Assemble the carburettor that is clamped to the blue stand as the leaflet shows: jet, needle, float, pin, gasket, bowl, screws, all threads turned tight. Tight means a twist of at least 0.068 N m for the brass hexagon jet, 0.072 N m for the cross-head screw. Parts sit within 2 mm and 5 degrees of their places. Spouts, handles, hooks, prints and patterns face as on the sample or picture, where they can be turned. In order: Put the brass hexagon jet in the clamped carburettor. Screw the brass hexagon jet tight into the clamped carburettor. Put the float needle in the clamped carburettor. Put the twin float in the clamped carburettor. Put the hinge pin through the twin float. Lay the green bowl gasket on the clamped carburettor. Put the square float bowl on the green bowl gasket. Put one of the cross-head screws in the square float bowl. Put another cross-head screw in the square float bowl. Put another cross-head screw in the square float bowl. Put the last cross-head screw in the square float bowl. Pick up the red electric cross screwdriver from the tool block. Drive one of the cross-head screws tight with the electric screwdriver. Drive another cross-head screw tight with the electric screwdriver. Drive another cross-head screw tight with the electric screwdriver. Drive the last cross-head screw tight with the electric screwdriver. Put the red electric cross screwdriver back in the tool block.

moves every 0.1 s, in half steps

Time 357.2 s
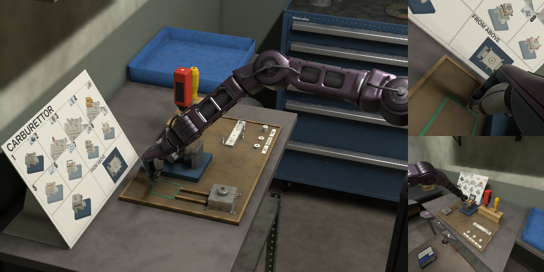C532 R472775622500600500409500541000t512535605i514544606m505537561r492534554l482533548e548691619

hold
R505498496
hold
hold
R503498498i501499499
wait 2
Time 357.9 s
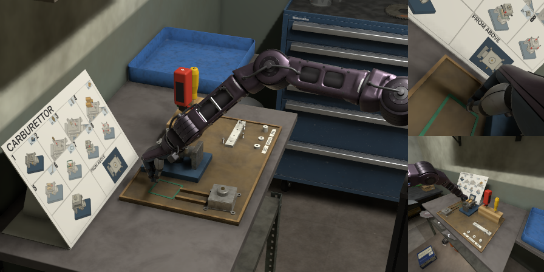C532 R472775622500600500409500541000t512535605i515543606m505537561r492534554l482533549e548691619

Rt501503498
hold
hold
Rt500505498
Rt500501500i499506502
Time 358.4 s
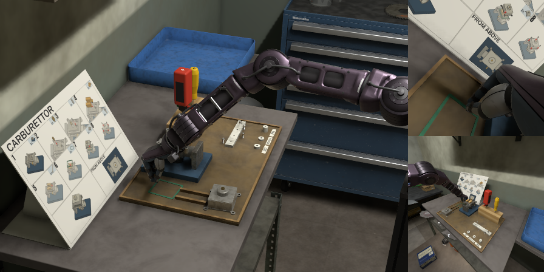C532 R472775622500600500409500541000t513534605i515543605m505537561r492534554l482533549e548691619

Rt500487502i498521503
Rt499469502i498534502m500500501r500500501
Rt500461499i499541497
Rt501469497m500500501l500500501
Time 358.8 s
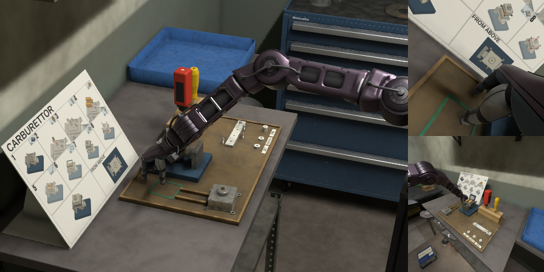C532 R472775622500600500409500541034t512508607i513574608m505537562r492534555l482533549e548691619

Rt501480496
hold
hold
Rt500505501i500496501
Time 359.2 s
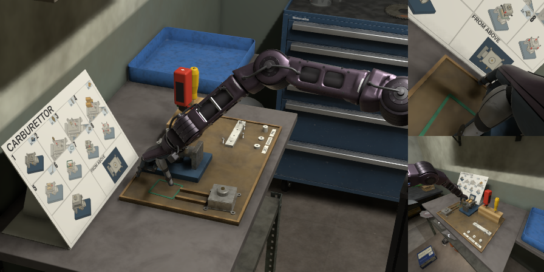C532 R472775622500600500409500541061t513489603i513589604m505537562r492534555l482533550e548691619

Rt500511498i500489498
Rt500512495i500490496
Rt500513488i500486486
Rt500512488i500489488
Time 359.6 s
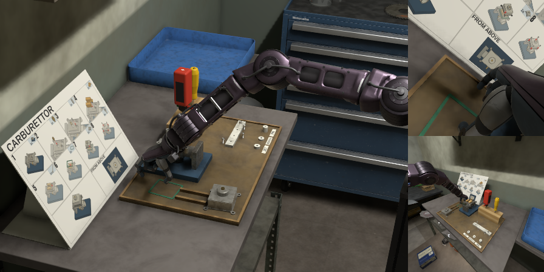C532 R472775622500600500409500541036t513505596i513572596m505537562r492534555l482533550e548691619

Rt500512492i500490492
Rt501511496i501490498
Rt501510499i501488500
Rt501511499i501488500
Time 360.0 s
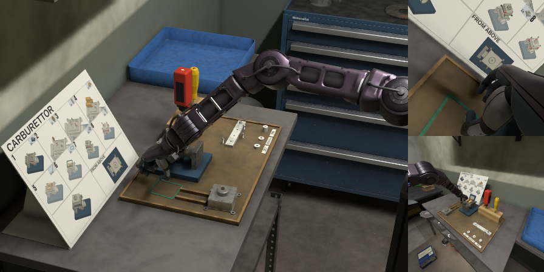C532 R472775622500600500409500541017t514518591i514559592m505537562r492534555l482533550e548691619

Rt501507500i501495500
Ri500496500
Rt500501500i500499500
Rt499497499i501494498m500500499l500500499
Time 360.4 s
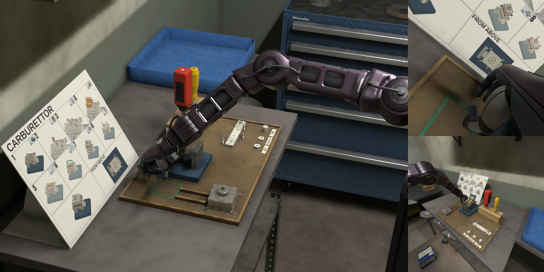C532 R472775622500600500409500541008t515524591i515554592m505537562r492534555l482533550e548691619

Rt499497500i500499500m500500501l500499500
Rt500502499i500497499m500500501
Rt501510497i501493497m500500498r500500498l500500499
Rt500502500i500499500m500501500r500499500l501500500
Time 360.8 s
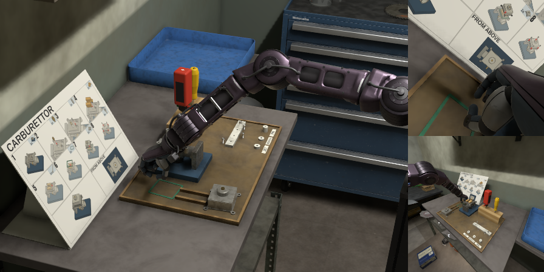C532 R472775622500600500409500541005t514526590i515550590m505536562r492534555l482532550e548691619

Rt500500501i499503501m500500501
Ri499505502l500500501
hold
hold
R503506498
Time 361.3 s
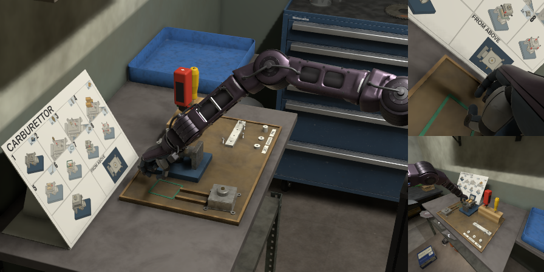C532 R472775622500600500409500541006t514526591i515552591m505536563r492533555l482533550e548691619

R503514498
R503520498
R503518498
hold
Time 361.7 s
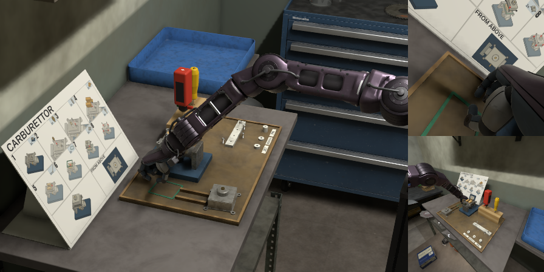C532 R472778622500600500409500541006t514526591i515552591m505536563r492533555l482533550e547693617

hold
hold
R503500498
R503504498
R503508498502502499500
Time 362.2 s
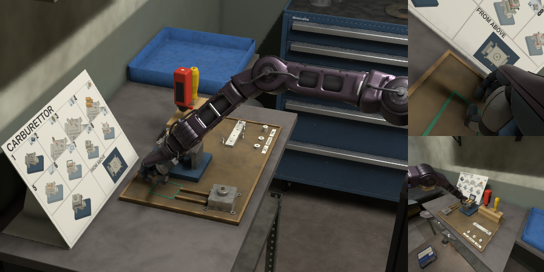C532 R472779622500600500409500541006t514526591i515552591m505536563r492533555l482533550e547693616

R503510498
R503508498
R504506499
R504504499
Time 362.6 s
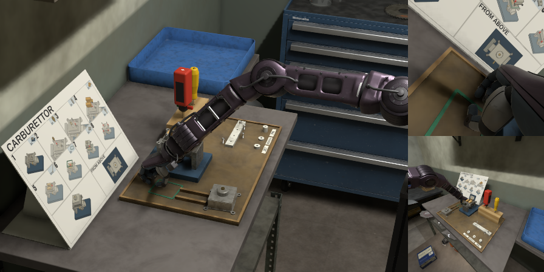C532 R472781622500600500409500542006t514526591i515552591m505536563r492533555l482533550e547695615

R503504498
hold
R503502498
R505504496
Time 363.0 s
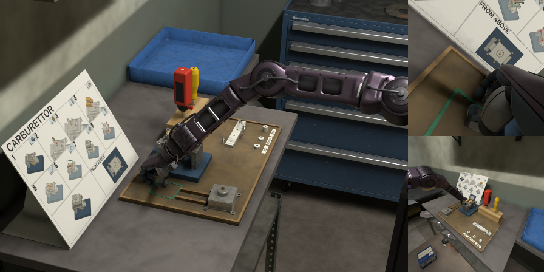C532 R472781622500600500409500542006t514526590i515552591m505536563r492533555l482533550e546695615

R503498498i500501501
Rt501501500
hold
hold
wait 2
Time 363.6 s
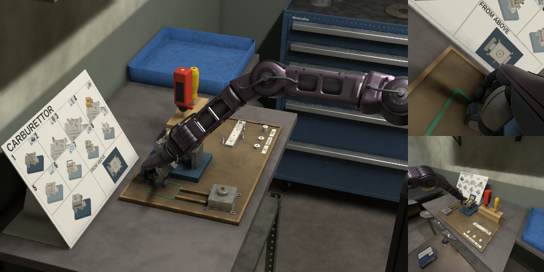C532 R472781622500600500409500542005t515527590i515552592m505536563r492533555l482533550e546695615

Rt500503500i500497500
Rt499504500i500495500
R505500496
Rt500503500i501495500
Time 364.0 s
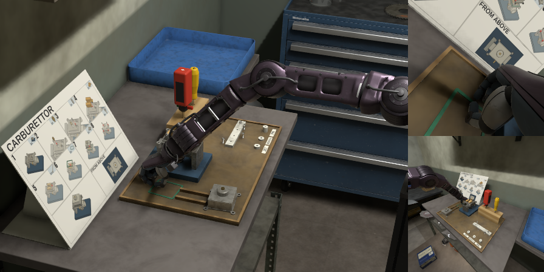C532 R472781622500600500409500542000t514530590i515548591m505536563r492533555l482533550e546695615

Rt500503500i500495500
Rt500503500
Rt500503500i500496500
Rt500499500i500499500
Rt501502498i501497498m500500498l500500499
Rt501503497i501496497m500500497r500500498l501500498
Rt501504498
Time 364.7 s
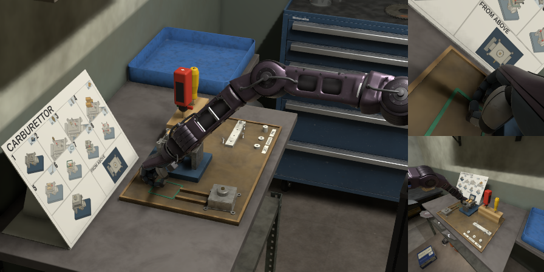C532 R472781622500600500409500542000t515532590i516545591m505537561r492533554l482533549e546695615

Rm500500497r500500497l501500498
Rm500500497l500500498
R503502498t500504498r500500498l500500498
Rm500500497r500500498l500500498
R503500498
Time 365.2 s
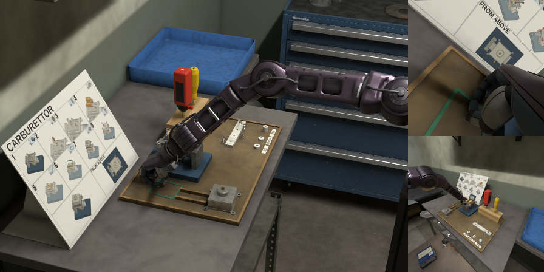C532 R472781622500600500409500542000t515532590i516545591m505537557r492533551l482533546e546695615

hold
Rm500501498r499501499l500501499
hold
hold
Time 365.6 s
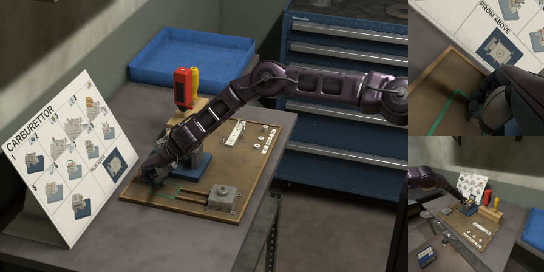C532 R472781622500600500409500542000t515532590i516545591m505537555r492534550l482533545e546695615

R503494498
R503490498r500501499l500501499
R503486498
R505484496
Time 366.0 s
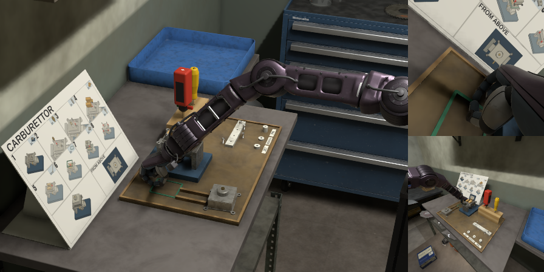C532 R472780622500600500409500542000t514532590i516545591m505538554r492534549l482534544e547695615

R505482496
R503484498
R503490498
hold
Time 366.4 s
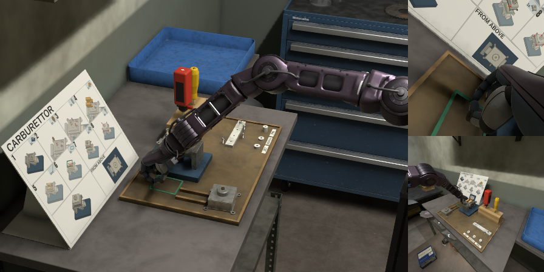C532 R472778622500600500409500542000t514532590i516545591m505538554r492535549l482535544e547693617

hold
hold
R504490499
R506482498500502500500
R510480497500508500500
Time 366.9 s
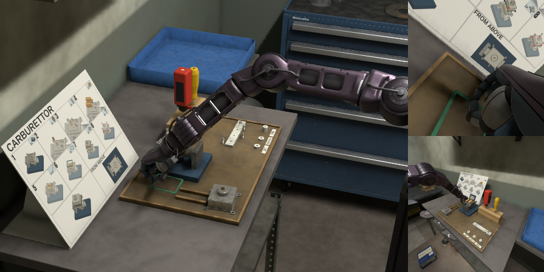C532 R472777622500600500409500542000t514532590i516545591m505538554r492535549l482535544e548692618

R515486494500514500500
R524494495500522500500
R530498493499528498500
R534498492500532500500
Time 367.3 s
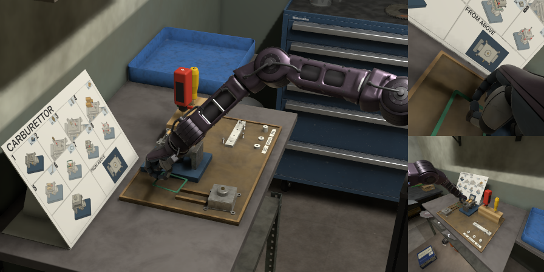C532 R476775622501600500416501554000t514532590i516545591m505538554r492535549l482535544e549689619

R533498490498534501500
R532500493498534501500
R532500493499534498500
R534500492499534498500
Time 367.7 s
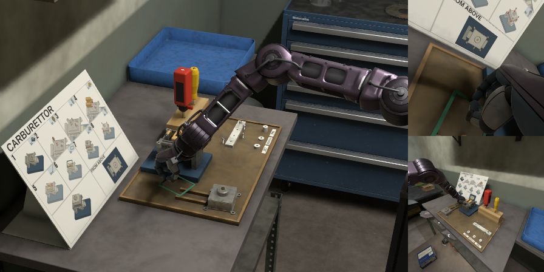C532 R481775620500600499428501569000t514532590i516545591m505538554r492535549l482535544e549688620

R533500490499534498500
R531500492499534498500
R531500492499534498500
R532500493499532498500
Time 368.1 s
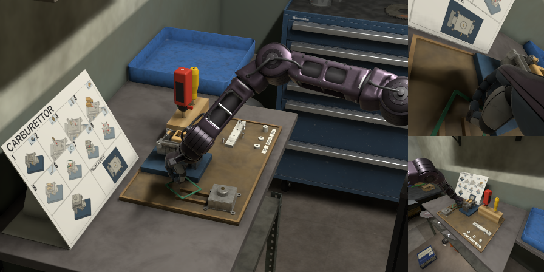C532 R487775619500600498446502584000t514532590i516545591m505538554r492535549l482535544e549688620

R532500493500530500500
R525502494500524500500
R516506495500518500500
R508512497
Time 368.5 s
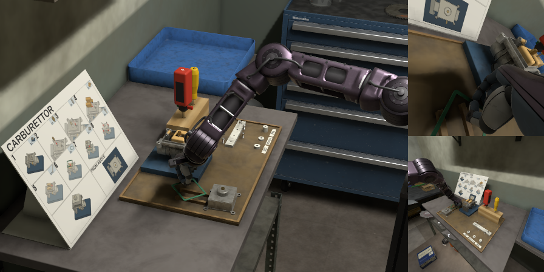C532 R492775618500600497463502593000t514532590i516545591m505538554r492535549l482535544e549688620

R504514499
R503514498
R503508498
R502504499
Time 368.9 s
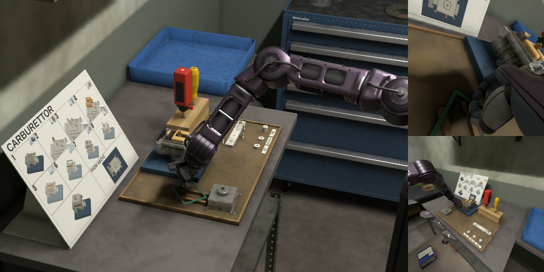C532 R492778618500600498465502594000t514532590i516545591m505538554r492535549l482535544e548689618

hold
R502500499
hold
hold
